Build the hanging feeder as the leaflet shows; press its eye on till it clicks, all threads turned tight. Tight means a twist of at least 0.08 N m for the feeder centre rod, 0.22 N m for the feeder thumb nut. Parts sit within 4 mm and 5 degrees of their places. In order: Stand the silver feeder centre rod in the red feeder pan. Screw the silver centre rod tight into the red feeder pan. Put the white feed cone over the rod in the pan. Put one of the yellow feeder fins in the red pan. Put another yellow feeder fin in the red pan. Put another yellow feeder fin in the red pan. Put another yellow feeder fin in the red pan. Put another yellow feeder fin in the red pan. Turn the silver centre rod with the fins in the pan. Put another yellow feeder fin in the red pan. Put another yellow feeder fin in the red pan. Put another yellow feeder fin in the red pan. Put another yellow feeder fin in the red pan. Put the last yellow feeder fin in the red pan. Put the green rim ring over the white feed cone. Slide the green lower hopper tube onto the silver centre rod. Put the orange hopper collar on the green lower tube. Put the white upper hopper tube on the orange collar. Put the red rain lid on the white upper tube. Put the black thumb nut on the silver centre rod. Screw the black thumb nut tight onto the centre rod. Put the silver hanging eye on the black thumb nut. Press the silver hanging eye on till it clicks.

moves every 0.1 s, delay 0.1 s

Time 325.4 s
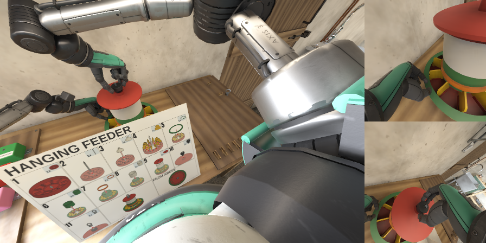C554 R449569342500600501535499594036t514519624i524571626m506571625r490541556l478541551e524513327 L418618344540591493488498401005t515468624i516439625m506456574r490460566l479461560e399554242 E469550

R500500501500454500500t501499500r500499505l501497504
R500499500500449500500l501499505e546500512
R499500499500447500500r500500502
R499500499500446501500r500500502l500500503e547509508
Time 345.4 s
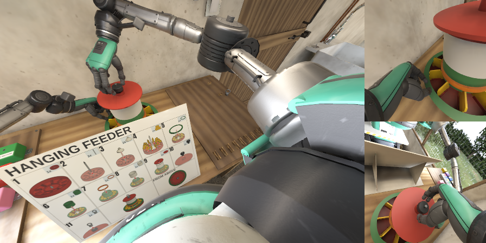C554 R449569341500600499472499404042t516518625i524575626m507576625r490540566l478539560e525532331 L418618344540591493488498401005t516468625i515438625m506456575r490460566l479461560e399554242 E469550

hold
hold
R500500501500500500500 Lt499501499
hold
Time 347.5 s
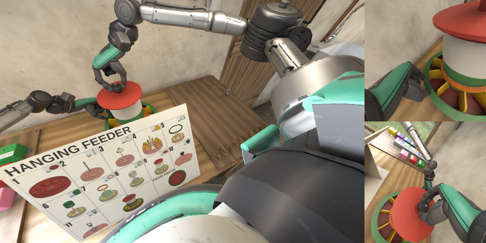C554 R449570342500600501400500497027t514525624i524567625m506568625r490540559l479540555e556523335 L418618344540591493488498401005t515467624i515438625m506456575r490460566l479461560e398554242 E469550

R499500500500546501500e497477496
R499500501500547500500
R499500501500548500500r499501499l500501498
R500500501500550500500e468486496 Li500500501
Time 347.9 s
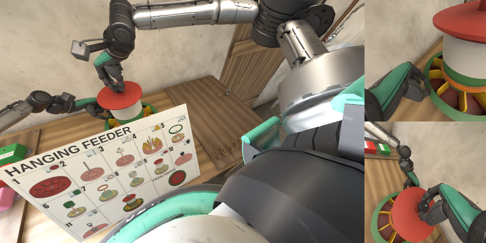C554 R449570342499600501421499562027t514525624i524567626m506568625r490541557l478541553e552515333 L418618344540591493488498401005t515467624i515438625m506456575r490460566l479461560e399554242 E469550

R500500501500551500500
R500500502500552499500r500501499e455491492
R500500502500551499500
R501500501500548499500e455498488
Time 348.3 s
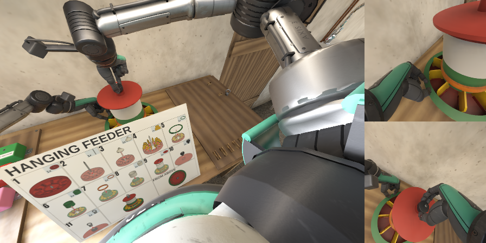C554 R449570342499600502485498599027t514525624i524567626m506568625r490542556l478542551e535511330 L418618344540591493488498401005t515467624i516439626m506456574r490460566l479461560e399554242 E469550

R501500501500542499500
R501500501500533499500
R501500500499522499500 Li499500499
R501500500499510499500
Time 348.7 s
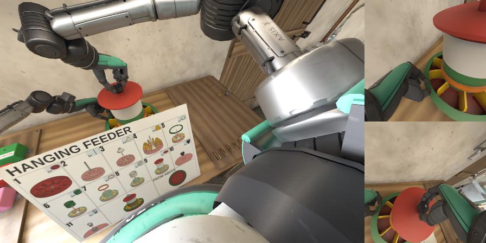C554 R449570342500600503540498592027t514525624i524567625m506568625r490542556l478542551e522513326 L418618344540591493488498401005t515467624i516439626m506456574r490460566l479461560e399554242 E469550

hold
hold
Rt503518496i499491498m500493498
R501500501500499500500t501507499i499496499m500497499
Rt500499500i500501500m500501500
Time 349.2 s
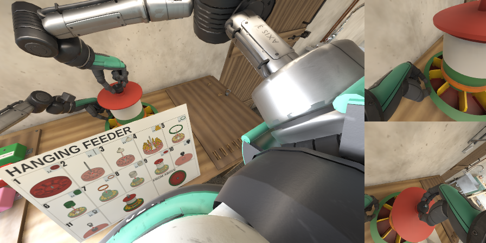C554 R449570342500600502544498590028t514524624i524567626m506568625r490542556l478542551e522513326 L418619344540591493488498401005t515467624i515439625m506456575r490460566l479461560e399554242 E469550

R501500500499497500500t500499500 Lt500501501
R500500500499489500500t500499500i500502500m500502500
R500500500500480500500t500499500i500503500m500503500e515493504
R500500500500470500500t500496500i500506500m500505500r500500501l500500501
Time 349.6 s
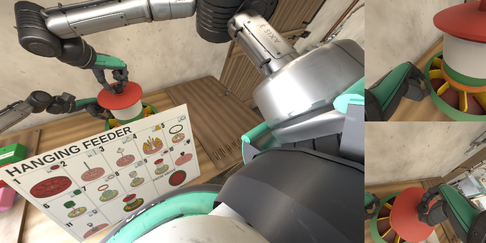C554 R449570342500600502533498594032t514521625i524569626m506569625r490542556l478542551e526512327 L418619344540591493488498401005t515467625i515439625m506456575r490460566l479461560e399554242 E469550

R500500500500461499500t500495499i500507500m500505500r500500503l501498503
R500499500500455500500t501497500m500504500r500499503l501498505 Li500500501
R500500500500453500500t501500500i500502500r500498507l500499503e543505510
R500500499500452500500l500500502 Lt499502500
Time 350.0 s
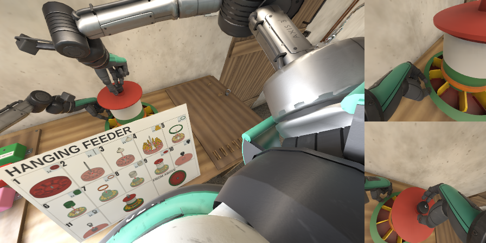C554 R449570342500600502474498596043t514517624i524576626m506575625r490542559l479540555e541512332 L418618344540591493488498401005t515467625i515439626m506456574r490460566l479461560e399554242 E469550

R500500499499451500500r500500504l500500502e538509505 Li500499500
R500500500499451500500r500500502
R499499500499452501500r500500502l500500502
R499499500499454501500
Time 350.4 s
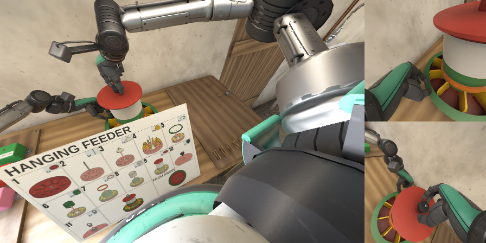C554 R449570342501600501416500554042t515518624i524576626m506575625r490541565l478540557e555517334 L418618344540591493488498401005t515468624i516439626m506456574r490460566l479461560e399554242 E469550

R500500501499455501500l501500502
R500500501499455500500
R500500500499454500500 Li499498500
R499500500500453500500l500499501e476517502
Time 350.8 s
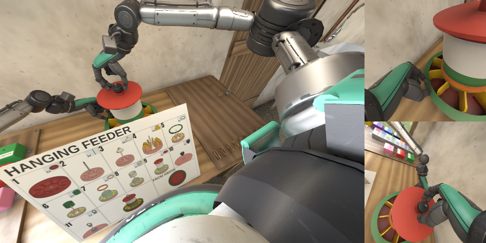C554 R449570341500600500401501488042t515518624i524576626m506575625r490540566l479540559e554527335 L418618344540591493488498401005t515468624i516439626m506456574r490460566l479461560e398554242 E469550

R499500500500452500500 Lt499500500
R499499499500453500500
R500501499500455500500
R500500500500462500500e460500492
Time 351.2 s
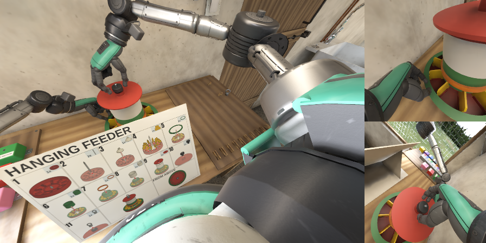C554 R449570341500600500433500426042t515518624i524576626m506575625r490540566l478539560e537532334 L418618344540591493488498401006t515468624i515439625m506456574r490460566l479461560e399554242 E469550

R500500500500472500500
R501500500500483500500
R501500500
hold
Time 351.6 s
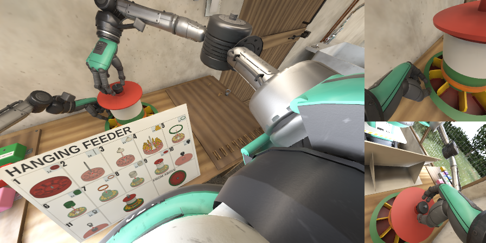C554 R449570341499600499464499407042t515518624i524576626m506575625r490540566l478539560e529531332 L418618344540591493488498401006t515468624i515438625m506456574r490460566l479461560e399554242 E469550

hold
Rt500501500i500498500m500499500
R500500501500501500500t500505500i500494500m500495500
R500500501500502500500
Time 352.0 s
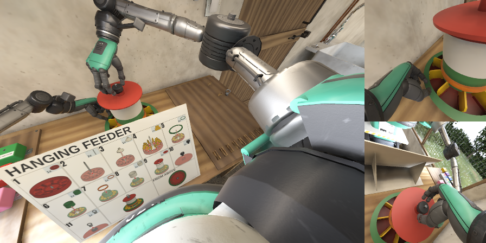C554 R449570341500600499463499407039t515520624i524573626m506574625r490540566l478539560e529531332 L418618344540591493488498401006t515468624i515438625m506456575r490460566l479461560e399554242 E469550

R500500500500502500500t500505500i500494500m500495500
R500500500501502500500t500504500i500494500m500496500 Lt500499500
R500500500500503500500t500499500i500494500m500496500
R500500500500510500500i499499500m500498500
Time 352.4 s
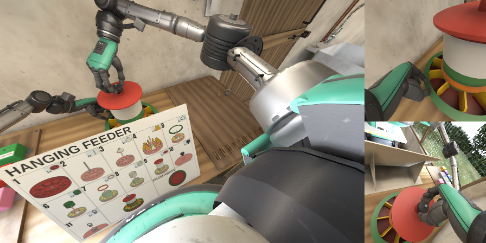C554 R449570341500600500460500408030t515522625i524567626m506569625r490540566l478539560e530531332 L418618344540591493488498401005t515468624i515438625m506456575r490460566l479461560e399554242 E469550

R500500500500520500500t501509498i499496498m500498499r500500499l501500499
R500500501500531500500t502519496i499493498m500495498r500500497l501500497e534497507
R500500501500540500500i499492498
R500500500500545500500m500494498r500500497l501500497 Lt500501500
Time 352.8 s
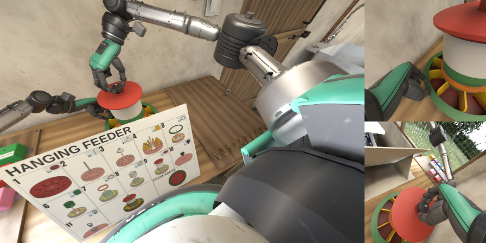C554 R449570341500600500425500434028t515524624i525567626m506568625r490540564l479539557e543531335 L418619344540591493488498401005t515467624i515438625m506456575r490460566l479461560e399554242 E469550

R500500500500548501500i498491498r500500497l501501497e538485501 Li500499500
R500500500500548501500t502516496i498490498m500493498
R500500500500546501500t503519495i498489497m500492497r500500497l500500498 Li499500500
R499500500499545501500t503521494i498488496m499491497l500500498
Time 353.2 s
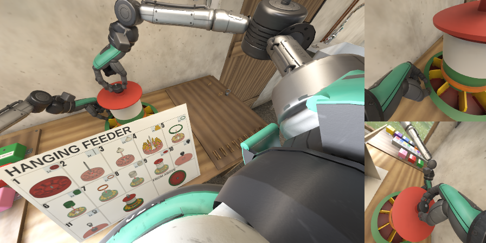C554 R449570342500600501400500499028t514525624i524567626m506568625r490540560l479540554e556523335 L418618344540591493488498401005t515468624i515438625m506456575r490460566l479461560e399554242 E469550

R499500501499545501500r500501497l500500498
R500500501500546500500l500501498e491478496
R500500501500548500500m500491497r500501498
R500500501500550500500e471481495
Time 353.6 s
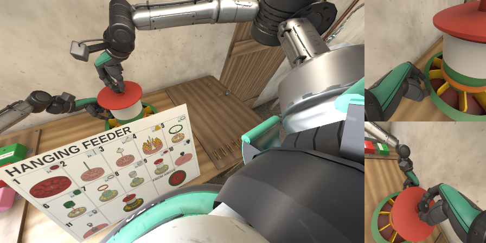C554 R449571342500600501423499564027t515525624i524567625m506568625r490541558l479540552e553515333 L418619344540591493488498401006t515468624i515438625m506456574r490460566l479461560e399554242 E469550

R500500501500550500500r499501499l500501499
R500500501500550500500
R500500501500550500500e456492490
R501500501500548500500t502515497i498491498m500494498r500501499l500501499 Lt499500500
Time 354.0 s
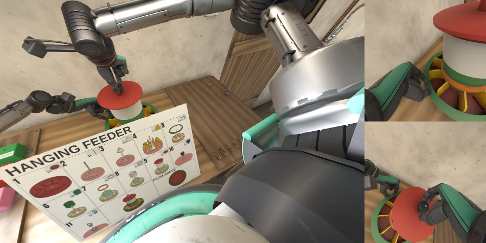C554 R449570342499600501487499599027t515525624i524567625m506567625r490542557l478541551e536509330 L418618344540591493488498401006t515468624i515439625m506456574r490460566l479461560e399554242 E469550

R501500501500545499500t502516496
R501500501500538499500t502518495i498490497m500493497r500501499
R501500500501529500500t502515496i499491498m500494498
R501500500501518500500e485502494
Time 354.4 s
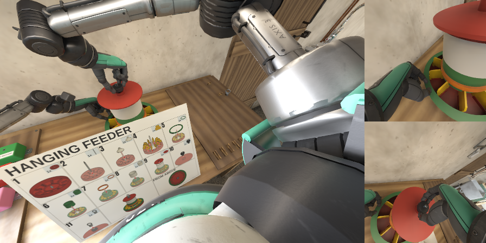C554 R449570342500600502543498590028t515524624i524567625m506567625r490543556l478542550e522511326 L418618344540591493488498401006t515468624i515439625m506456574r490460566l479461560e399554242 E469550

R501500500500508500500
Lt500499500i500500501
Rt502517496
Rt502518496m500493498
R501500500500499500500t501509498i499495499m500497499 Li500499500
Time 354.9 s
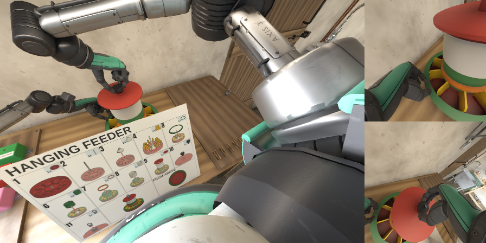C554 R449570342500600502549498587028t515524624i525567626m506567625r490543556l478542550e520512325 L418618344540591493488498401004t515467624i516439626m506456574r490460566l479461560e399554242 E469550

Rt500499500i500501500m499500500 Lt500501500
R501500501500498500500m500501500 Li499499499
Rt500499500i500502500m500502500
R500500500500492500500t500499500i500502500m500503500 Li499499500
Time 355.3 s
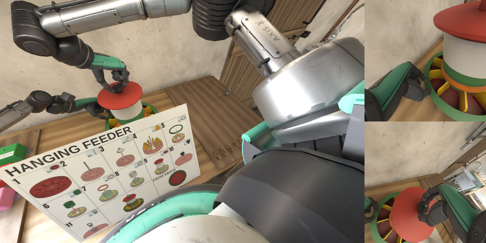C554 R449570342500600502548498588031t515522624i525568626m506568625r490543556l478542550e521511325 L418618344540591493488498401005t515468624i515439625m506456574r490460566l479461560e399554242 E469550

R500500500500483499500t500497500i500503500m500504500
R500499501500471500500t500495500i500507500m500505500r500499502l500499501e523493507
R500499500500460500500i499506500r500498506l501498505
R500500500500452500500t500499500m500503500r500499505l501497505 Li499498500
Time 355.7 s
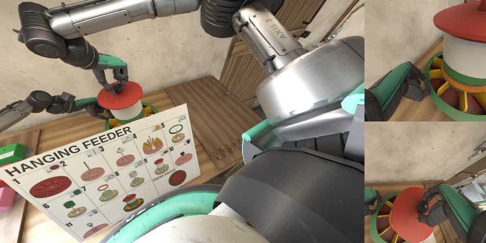C554 R449570342500600502516498599040t515518624i525573626m506573625r490542557l478541551e531509328 L418618344540591493488498401005t515468624i515439625m506456574r490460566l479461560e399554242 E469550

R500500500500448501500r500499503l501498505e547502511
R500500499499447500500r500498503l500500503
R499499499500446500500r500498503l500500503
R499500500500448501500r500499503
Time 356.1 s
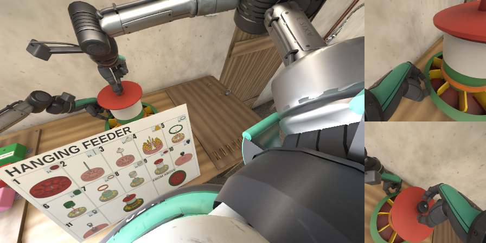C554 R449571342501600501442499582042t515518624i524576626m506575625r490540562l478539557e549513333 L418619344540591493488498401005t515468624i515439625m506456575r490460566l479461560e399554242 E469550

R500500500499452501500l500500502e526514503
R500499501499455500500r500501501
R500499501499456500500r500501501l501500501
R499499500499457501500r500501501
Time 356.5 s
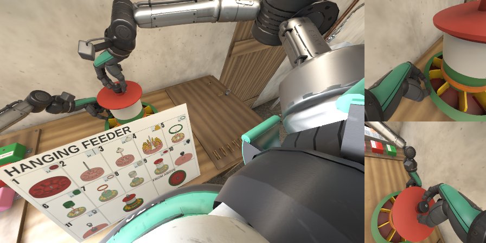C554 R449570342501600501403500522042t515518624i524576626m506575625r490540565l478539559e556519334 L418618344540591493488498401005t515468624i515439625m506456575r490460566l479461560e398554242 E469550

R500500500499455501500
R500500500500452500500r500500501 Lt499500500
R500500500500449500500
R500500500500447500500
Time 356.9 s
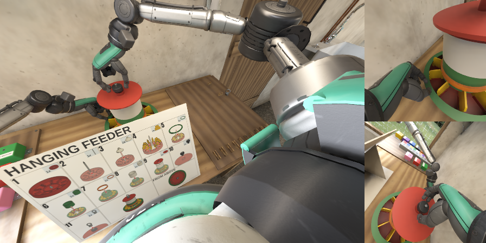C554 R449570341500600500411500454042t515518624i524576626m506575625r490540566l479539560e547529335 L418618344540591493488498401005t515468624i515439625m506456575r490460566l479461560e398554242 E469550

R500500500500447500500
R500500500500449500500e444499487 Li499499501
R500500499500456499500
R500500499501466499500
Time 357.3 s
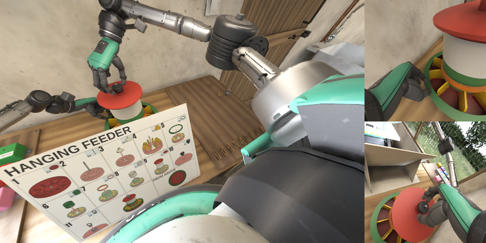C554 R449570341499600499468498405042t515518624i524576626m506575625r490540566l479539560e525531330 L418618344540591493488498401005t515468624i515439626m506456574r490460566l479461560e399554242 E469550

R501500500501479499500
R501500501501491499500
hold
Lt501500500
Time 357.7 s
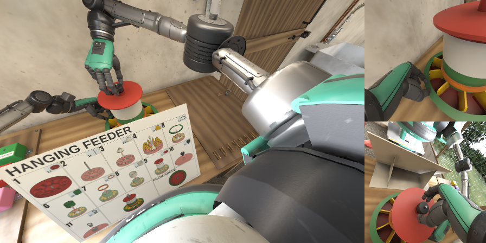C554 R449570341500600499494499400042t515518624i524576626m506575625r490540566l479539560e518531327 L418618344540591493488498401005t514468624i515439626m506456574r490460566l479461560e399554242 E469550

hold
Rt500505500i500493499m500496500
R500499500501501500500 Li499498500
Rt500505500i500494500m500496500
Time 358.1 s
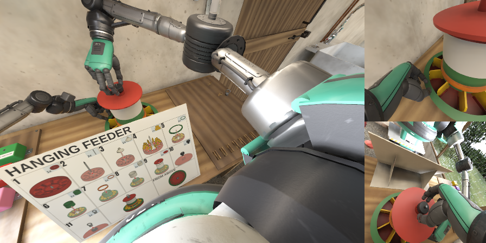C554 R449570341500600500494500400035t515521624i524570625m506572625r490540566l479539560e518530328 L418618344540591493488498401005t515468624i515439626m506456574r490460566l479461560e399554242 E469550

R500500501500502500500t500499500i500496500m500496500
Rt500499500i500496500m500496500
R500500500500501500500i500495500m500496500
R500500500500506500500i500501500m500495500
